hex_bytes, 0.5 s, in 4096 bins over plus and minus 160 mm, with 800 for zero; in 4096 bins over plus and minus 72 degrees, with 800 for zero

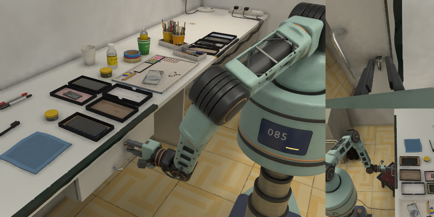R -126 645 860, -87 0 50, 0 -100 0, 24. Camera 1444, 0 50 87, 100 -1 0

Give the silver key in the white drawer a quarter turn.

7F58038078007FF800FFF
